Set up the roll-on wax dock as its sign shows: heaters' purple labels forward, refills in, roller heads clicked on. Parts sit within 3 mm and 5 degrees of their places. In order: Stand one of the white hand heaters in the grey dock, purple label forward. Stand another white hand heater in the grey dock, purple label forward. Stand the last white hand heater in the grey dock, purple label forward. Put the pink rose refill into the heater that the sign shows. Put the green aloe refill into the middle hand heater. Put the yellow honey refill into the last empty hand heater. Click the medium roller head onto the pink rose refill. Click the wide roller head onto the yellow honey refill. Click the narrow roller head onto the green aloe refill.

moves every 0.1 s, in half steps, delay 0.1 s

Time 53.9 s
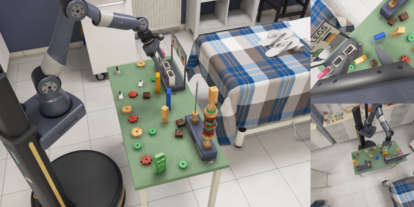C544 R499737570542590489475500403071e411639541

R493512387498522500500
R493512387498524502500
R493512387500524500500
R493514389500522500500
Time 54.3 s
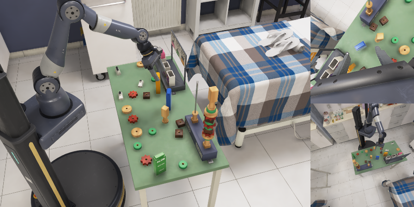C544 R497740545539590482459500409071e410637533

R491514387500522500500
R493512389498522500500
R493512389498522500500
R493514387500522500500
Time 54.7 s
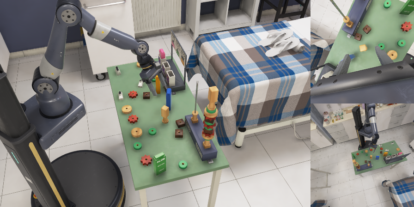C544 R496743521536590476445500417071e411636524

R491514387500522500500
R491512389498520500500
R491512389498520500500
R493514389500520500500
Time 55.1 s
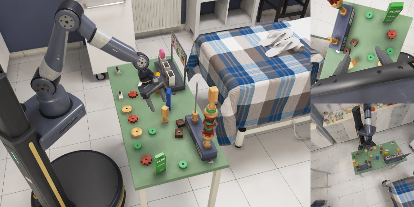C544 R495746497532590471432500426071e413637516

R493514389500520500500
R493516391498520500500
R493518391498518500500
R492522397498516500500
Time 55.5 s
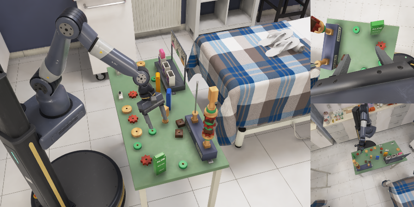C544 R494749475527590467423500436071e416640506

R492526401500516500500
R493530417500514500500
R494530445498510500500
R498522476
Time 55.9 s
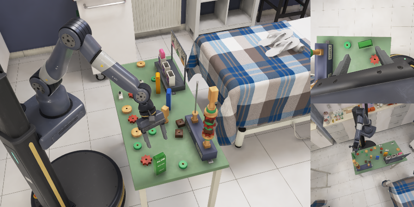C544 R492756451522590464415500447071e421645496

R499508492500502498500
R498500500
hold
hold
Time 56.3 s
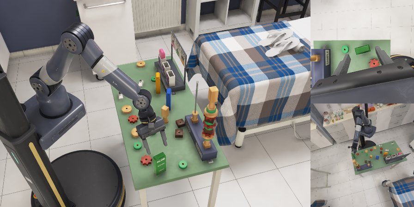C544 R492758448522590463414500449071e422647493

hold
hold
R500500504
R500500506
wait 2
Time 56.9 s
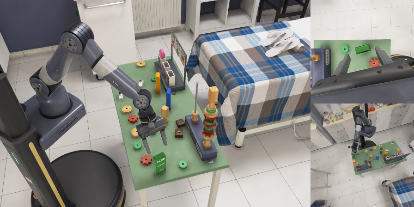C544 R492759448522590463414500449071e422647494

R500498500
R500502498
R505522490
R507544483498502502500
R509552483
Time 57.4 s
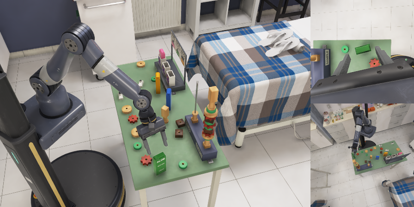C544 R492759448522590463414500449071e424649493

R509548487
R505536492
R500522496500500498500
R498510500
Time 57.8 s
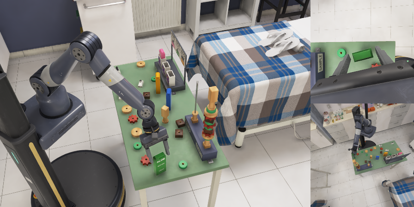C544 R495771444521590462413499450071e430656490

hold
hold
R500498502500500500477
hold
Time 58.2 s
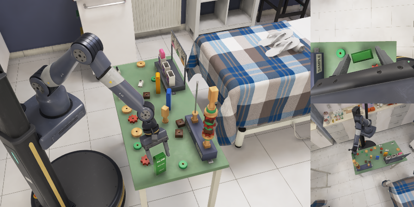C544 R495772444521590462413500450071e430656489

hold
hold
hold
hold
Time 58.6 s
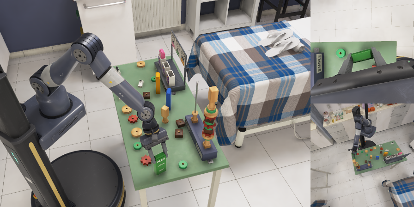C544 R495772444521590462413499450051e430656489

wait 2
R498474500500500500496
R498446502500498500500
R499416508500492500500
R501400518500486500500
R503394536500482500500
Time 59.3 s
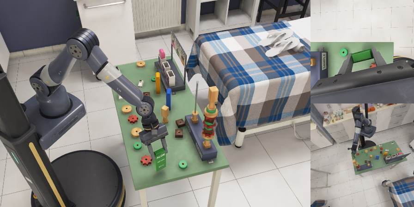C544 R495765445522590463414499449051e425651491

R504404554500480500500
R506422577500480500500
R506440593500480500500
R509460605500478500500
